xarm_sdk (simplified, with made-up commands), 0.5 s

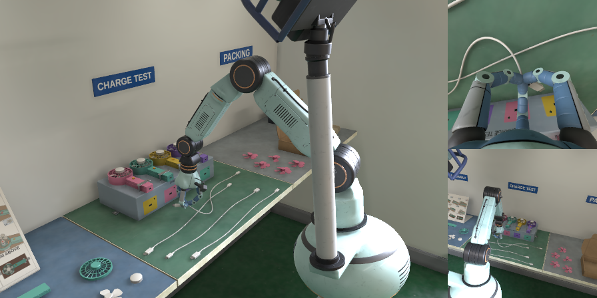R 493 90 46, 8 4 -100, 65 75 9, 0, tips 0 -5 133, 7 5 133, -5 4 133. Base. Camera -369 1011 796, 55 -74 -38, -80 -59 -1
arm.set_servo_cartesian([493.3, 90.1, 45.8, 175.1, 1.8, 139.1])
arm.set_gripper_position(0)
arm.move_thumb(0.0, -5.5, 132.6)
arm.move_index(7.1, 4.5, 133.4)
arm.move_middle(-5.0, 3.6, 133.1)
base.move(0.0, 0.0, 0.0)

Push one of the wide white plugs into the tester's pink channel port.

arm.set_servo_cartesian([491.5, 53.8, 40.7, 173.1, 1.9, 112.0])
arm.set_gripper_position(39)
arm.move_thumb(0.0, 6.2, 124.0)
arm.move_index(-9.5, -5.4, 119.4)
arm.move_middle(10.5, -6.3, 119.1)
